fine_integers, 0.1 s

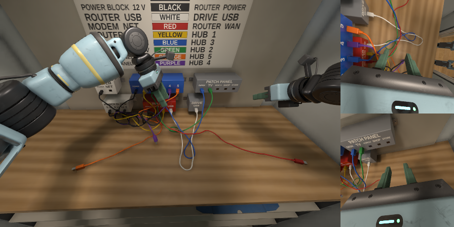R 586 -350 223, 77 8 -64, 9 -100 -1, 34. L 581 22 213, -5 -41 -91, -99 10 1, 45. Base. Head 0 40. Camera 189 0 474, 76 0 -64, 0 -100 0
58597,-35026,22317,-27977,-1227,-13138,3369,58142,2161,21273,18684,-20696,3982,4490,0,0,0,-3,7007

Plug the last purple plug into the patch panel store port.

58583,-35050,22307,-27979,-1226,-13132,3369,57006,3298,20953,15565,-23044,3207,4490,3,-2,-1,-4,7001
